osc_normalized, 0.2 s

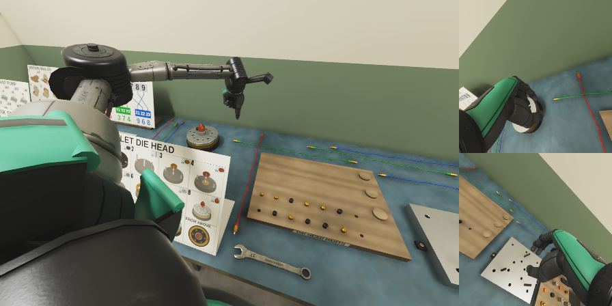R 601 -301 307, 1 0 -100, 87 50 1, 31, tips 15 23 124, 24 70 125, 6 70 125, -10 40 66, -21 39 60. L 555 479 212, 1 2 -100, -68 -74 -3, 12, tips 15 -28 124, 15 -67 125, 7 -43 74, -10 -40 66, -22 -39 60. Base. Head 43 40. Camera 72 58 557, 54 52 -66, 69 -73 -2

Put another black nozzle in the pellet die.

[0.000, 0.000, 0.000, 0.000, 0.000, 0.000, 0.35, 0.000, 0.000, 0.000, 0.000, 0.000, 0.000, 0.000, 0.000, 0.000, 0.000, 0.000, 0.000, 0.000, 0.000, 0.000, -0.044, -0.334, -0.063, -0.005, 0.004, 0.085, 0.74, 0.000, 0.000, 0.000, 0.000, 0.000, 0.000, 0.000, 0.000, 0.000, 0.000, 0.000, 0.000, 0.000, 0.000, 0.000, 0.000, 0.000, 0.000, 0.000, 0.000]
